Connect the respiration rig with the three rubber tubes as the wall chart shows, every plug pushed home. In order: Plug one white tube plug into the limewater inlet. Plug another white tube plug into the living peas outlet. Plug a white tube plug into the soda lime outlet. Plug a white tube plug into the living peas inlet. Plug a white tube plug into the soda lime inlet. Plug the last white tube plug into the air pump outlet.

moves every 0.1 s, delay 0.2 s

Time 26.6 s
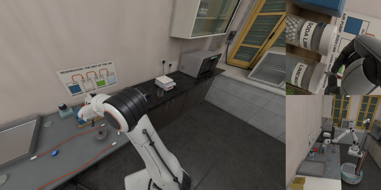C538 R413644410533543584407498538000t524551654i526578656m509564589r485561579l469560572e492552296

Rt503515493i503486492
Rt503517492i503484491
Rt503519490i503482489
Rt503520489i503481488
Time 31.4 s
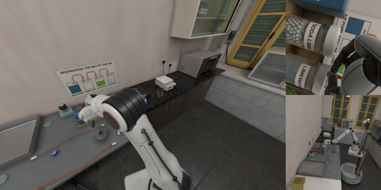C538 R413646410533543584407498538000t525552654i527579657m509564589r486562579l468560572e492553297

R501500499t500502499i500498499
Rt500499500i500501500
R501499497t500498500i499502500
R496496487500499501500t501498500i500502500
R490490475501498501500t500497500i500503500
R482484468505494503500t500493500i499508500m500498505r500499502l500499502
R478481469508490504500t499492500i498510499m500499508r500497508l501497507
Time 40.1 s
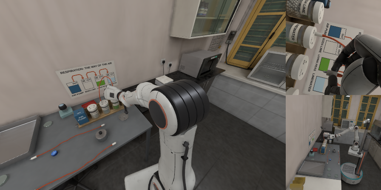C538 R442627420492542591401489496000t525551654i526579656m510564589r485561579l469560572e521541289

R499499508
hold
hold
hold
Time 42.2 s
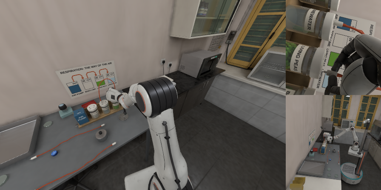C538 R440642430495540591401488500000t525551654i526579656m510564589r485561579l469560572e513547304

R501504499
R501503499
R501504499
hold
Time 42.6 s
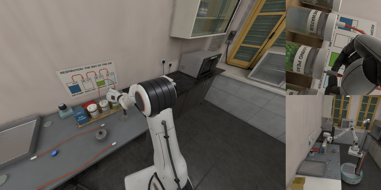C538 R440644430495540591401488500000t524551654i526579656m510564589r485561579l469560572e513548305

hold
hold
R502498500
R502493500
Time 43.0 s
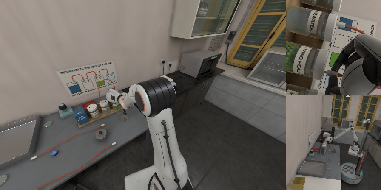C538 R440644430495540591401488500000t524551653i526579656m510564589r485561579l469560572e513548305

R502491500
R501491499
R501494499
hold
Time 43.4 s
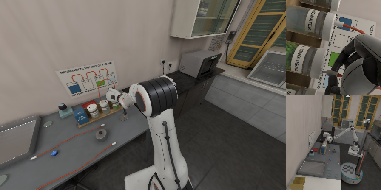C538 R441642430495541591401488500000t524551654i526579656m510564589r485561579l469560572e514547303

hold
hold
R502502497500500501500
R503505495
R503506496
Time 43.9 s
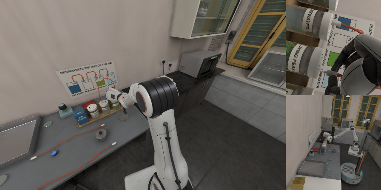C538 R440641430495540591401488500000t524551654i526579656m510564589r485561579l469560572e514547303

R502504498
R501504499
R501503499
R501503499
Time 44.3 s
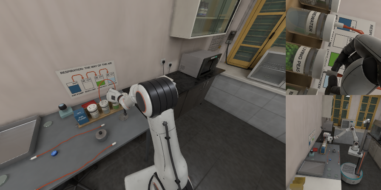C538 R441643429494540591401487500000t524551654i526579656m510564589r485561579l469560572e513547304

R501503499
R501503499
hold
hold
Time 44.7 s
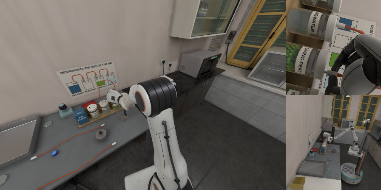C538 R441644429494540591401487500000t524551654i526579656m510564589r485561579l469560572e513548305

R501502500496500501500
R501502501493500501500
R502503502492500501500t504520490i504480489
R502504501494500501500
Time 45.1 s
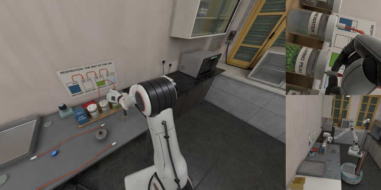C538 R441644429494542591401486500000t523551654i526579656m510564589r485561579l469560572e513548305

R502504500496500501500
hold
hold
hold
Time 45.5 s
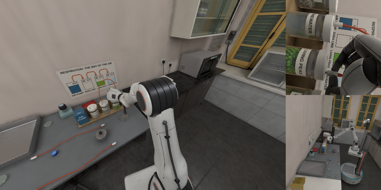C538 R441645430493550586401485501000t523551654i526579656m510564589r485561579l469560572e514547305

R502506500
R502508500
hold
hold
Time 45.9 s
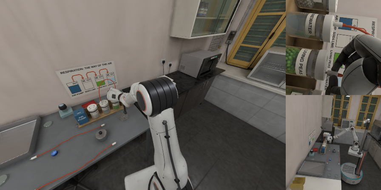C538 R441646430493550586401484501000t523552653i526579656m510564589r485561579l469560572e514548305

hold
R503509499
R503510499
R503510499
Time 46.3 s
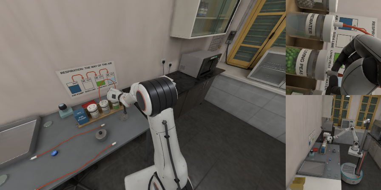C538 R441646430493550586401484501000t523552653i526579656m510564589r485561579l469560572e514548305

R503507500
hold
hold
R502504499
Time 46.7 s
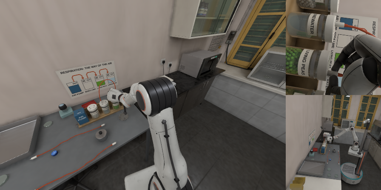C538 R441647430493550586401484501000t523552653i526580656m510564589r485561579l469560572e514548306

R500502499
R500500499
R501498499
hold
R501498499
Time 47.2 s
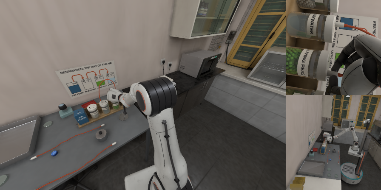C538 R441646430493550586401485501000t523552654i526579656m510564589r485561579l469560572e514548305

R501500499
R501502499
hold
hold
R501501499t502510496i502489495
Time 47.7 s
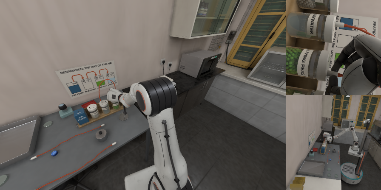C538 R441646430493550586401485501000t523550654i526580657m510564589r485561579l469560572e514548305

R501500499t501500500i500499500
Rt500499500i500501500
R502499497t500499500i500501500
R502495485t500499499i500502499
R503490470500501502500t501498499i500502499
R503480457498504505500t501492500i499509499m500499506r500498505l501498504
R501475454495506509500t501493501i499509500m500499508l500498504
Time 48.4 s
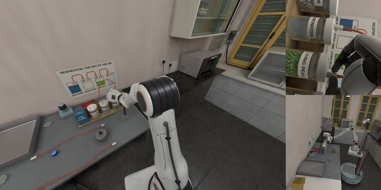C538 R441645423493550586401483502003t523549653i526582656m510564589r485561579l469560572e515545300

R492478451492506511500m499499508r500498510l501497508
R485487451491504511500m499500509r500499507l500499505
R479492450491503510500m499500508r500500505l500500504
R477495451490502510500m500500506r500500503l501500502
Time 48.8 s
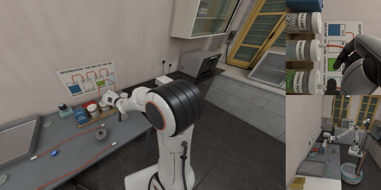C538 R439637405492556582405471511014t524542654i525591656m509562597r486558587l469556579e520540287

R476496452489501510500r500500503l501500502
R476496451489501510500m500500502l501500502
R477496452489500510500r500499502l500500502
R476497452488500510500
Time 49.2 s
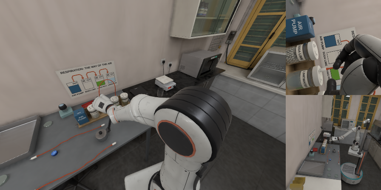C538 R427635381485567573411458520014t524542654i525592656m509562605r486558592l469556582e526538274

R476498453487500509500l501499501
R476499453487499508500l501499501
R476501453487499508500
R476504452486500508500
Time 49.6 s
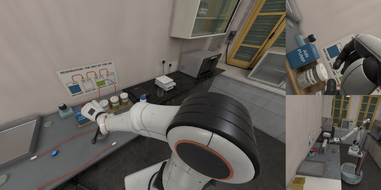C538 R417635363476575562417451528014t524542654i525592656m509562605r486557594l470556584e529538271

R476507454485500506500
R477510455485499505500
R478513456484500504500
R478516455484500503500
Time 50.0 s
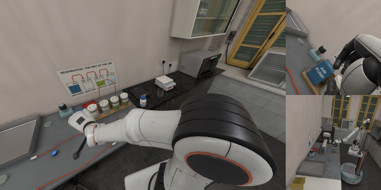C538 R404639339468584543423450540014t524542654i525592656m509562605r486557594l470555584e530538270

R478516456484501503500
R478516457484501502500
R478517455483501501500
R478517456484502501500
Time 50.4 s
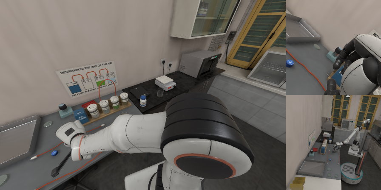C538 R394647318465591523426458553014t524542654i525592656m509562605r486557594l470555584e523538271

R478517456484502501500
R478517457484503501500
R478517457484503501500
R478519458484504500500
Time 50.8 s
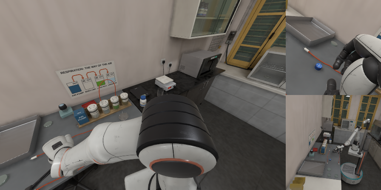C538 R385654301465593505428470563014t524542654i525592656m509562605r486557594l470555584e516539271

R479522463485505499500
R480526469486506498500
R484527477487506498500
R488525485490506498500
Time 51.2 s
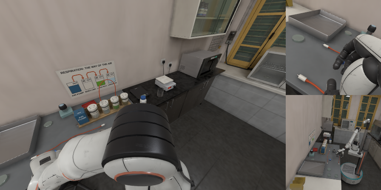C538 R375664282465593486434486574014t524542654i525592656m509562605r486557594l470555584e504542269

R492519493493505498500
R495513497495503499500
R498506499497502500500
R500502500
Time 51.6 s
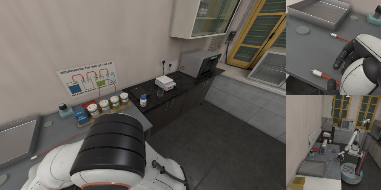C538 R370675275467591476440500580014t524542654i525592656m509562605r486557594l470555584e491548268

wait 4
R501499501
hold
R501499501
hold
hold
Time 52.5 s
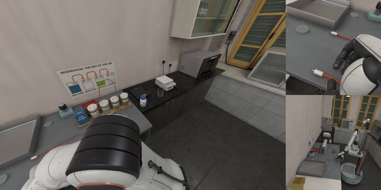C538 R369676276467591475441500581014t524542654i525592656m509562605r486557594l470555584e490548268

R494503498500501500500
R486506495500502500500
R481510492500503500500
R482510492501503500500
R486512494
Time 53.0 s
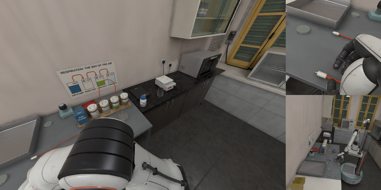C538 R365678274467591476442500582014t524542654i525592656m509562605r486557594l470555584e487550268

R492513497500501501500
R497511499
R500507500
R501503500
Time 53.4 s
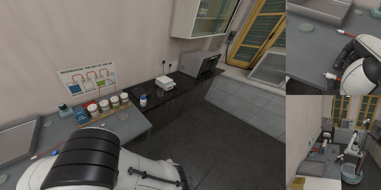C538 R360684272466591477445500583014t524542654i525592656m509562605r486557594l470555584e479555266

Rt500500501
R501502500t500500501
Ri499500501
Rt500502501i500498501
R502501499t500504501i500496501
R504501499i501495500
R503500499t500503500i501495500
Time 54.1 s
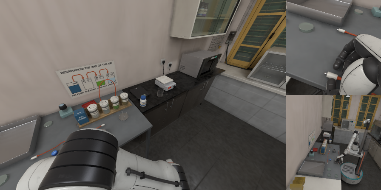C538 R359684272465591477445500583013t525543654i525591656m509562605r486557594l470555584e479556266

Rt499502500i500495500
Rt499502500i500495500
Rt499503500i500495500
R501501500t500503500i501495500
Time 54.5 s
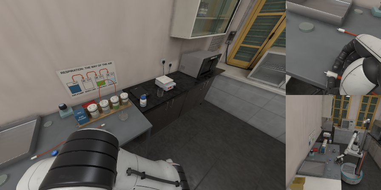C538 R360684272466591477445500583006t525547654i526585657m509562605r486557594l470555584e479555266

Rt500503500i501495500
Rt500499500i500498500
Rt500506497i501494496m500500498r500500498l500500499
R501500500t501514493i502487492m500499495r500500496l501500496
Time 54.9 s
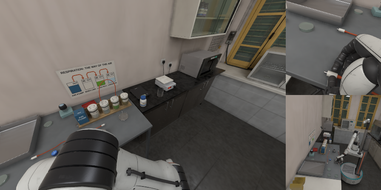C538 R360684272466591477445500583000t525549654i526580657m509562605r486557594l470555584e479555266

Rt502520490i503482488r500500496
Rt502517493i503484491m500500495r500500496l501501496
R501499501t501514495i501487494m500500495r500500496l501501496
Rt501509496i498491496r500501496
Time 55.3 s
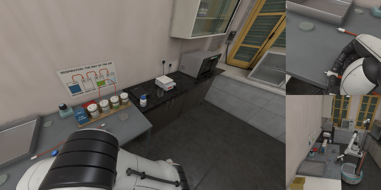C538 R360685272466591477445500583000t525551653i530578655m509561601r486557590l470556581e479555266

Rm500500496r500501496l500501497
Rt502511495i502489495m500500496r500501496l500501497
R502494501502501501500t502515493i502486493m500500496r500501496l500501497
R503481503507503502500t503517492i503484491m500500496r500501496l500501497
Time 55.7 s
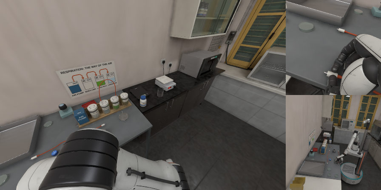C538 R360684272466591477445500583000t524551654i527578656m509561596r486557586l470557577e479555266

R505469508511504503500t503515493i503487492m500501497
R509464515515506504500t503517492i503485491r499502498l500501498
R512465522517508504500t503519490i501483489m500502498l500501499
R513467527517509503500t503520489i500482489r499502499
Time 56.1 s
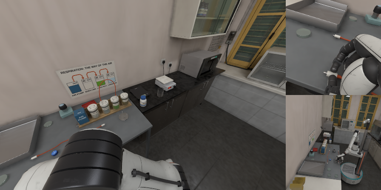C538 R361675275462592490449488585000t525551654i529578656m509562590r486558581l469558573e485552263

R514471530517509502500t504522488i498481489r500502499
R515473533517510502500
R515474533517510502500
R515475533517510502500
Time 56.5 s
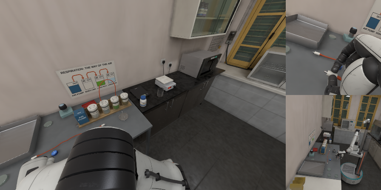C538 R367661288458589518461465585000t525551654i526578656m509564589r486561580l469559572e489549263

R514476533517510502500
R514476533518510501500
R514477533518511501500
R514477533518511501500
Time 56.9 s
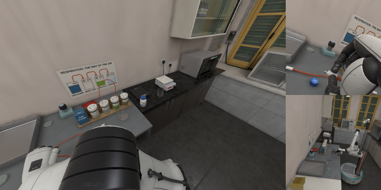C538 R372652302459582541472446580000t525551654i526578656m509564589r486561579l469559572e490549263

R514477533519510499500
R516477533518509498500
R518477535518509496500
R522476537518508493500
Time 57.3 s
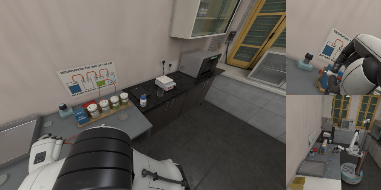C538 R380640319468566568483425564000t525551654i526578656m509564589r486561579l469559572e486551264

R525476537516507490500
R529475536514506488500
R531476534513505487500
R533478533512505485500
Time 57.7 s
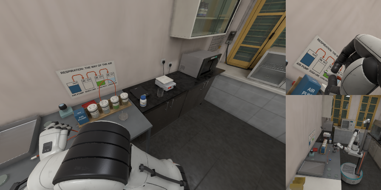C538 R388630333480552583480415549000t525551654i526578656m509564589r486561579l469559572e486550267

R534479532510505484500
R533479531509505484500
R533479531509505484500
R534479532509505484500
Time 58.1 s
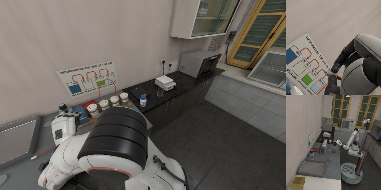C538 R403620348496540591463414536000t525551654i526578656m509564589r486561579l469559572e495546272

R533480531509506484500
R529482531508507484500
R522486530506507484500
R515490530503507484500
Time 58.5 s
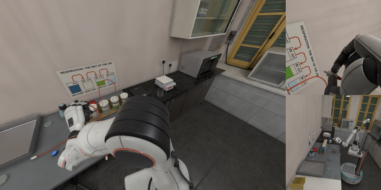C538 R418610362512527596445422529000t525551654i526578656m509564589r486561579l469559572e504542275

R506495528500507483500
R496501526497506483500
R486507524495504483500
R478512521492502484500
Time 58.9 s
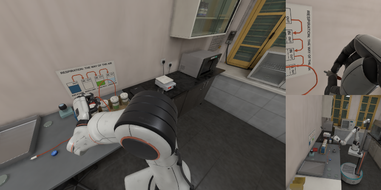C538 R425606375528517594430436533000t525551654i526578656m509564589r486561579l469559572e506542277

R472516519490500484500
R470517518490498484500
R469518517490496485500
R470517516491495486500
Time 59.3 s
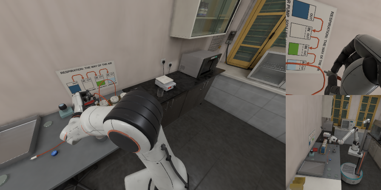C538 R417611385538518590419460543000t525551654i526578656m509564589r486561579l469559572e499545282

R473515514492494488500
R478513512493494490500
R483510509494494493500
R487507505496494495500
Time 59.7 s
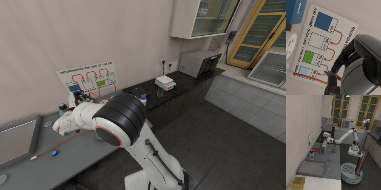C538 R404619393540521589410488543000t525551654i526578656m509564589r486561579l469559572e490550287

R492503502498496498500
R497501500
R500500500499499500500t503521490i504482490
R501499499499499500500t503516492i503486492m500501499r499501499l500501499
